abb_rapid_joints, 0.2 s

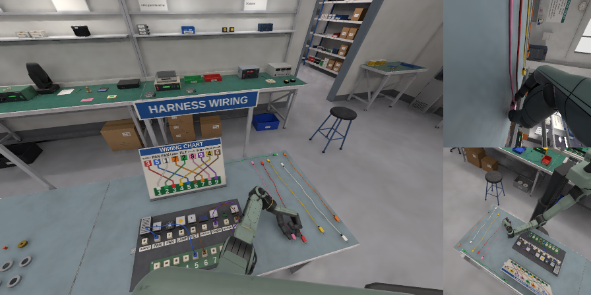R joints 109 30 47 -66 -92 39, -292 -404 814, -33 78 -53, -94 -35 7, 11, tips 18 35 148, 20 77 150, 8 52 90, -13 48 80. Torso joints 673. Base. Head -85 42. Camera 38 -84 1661, 7 -74 -67, -100 -9 0
MoveAbsJ [109.1,30.4,46.7,-66.3,-92.0,38.6], vmax, fine, tool0;
g_MoveTo 10.6;
Set_thumb [18.3,35.0,148.4];
Set_index [20.5,77.5,150.3];
Set_middle [8.4,52.0,89.7];
Set_ring [-13.3,48.5,79.6];
Set_torso [673.4];
Set_base [0.0,0.0,0.0];
Set_head [-84.7,41.9];

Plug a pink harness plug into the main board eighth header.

MoveAbsJ [109.2,30.3,46.8,-66.3,-91.9,38.6], vmax, fine, tool0;
g_MoveTo 4.3;
Set_thumb [19.3,39.0,148.4];
Set_index [21.5,71.5,150.3];
Set_middle [8.3,52.1,89.9];
Set_ring [-13.3,48.6,78.8];
Set_base [0.2,0.0,0.0];
Set_head [-84.6,41.9];
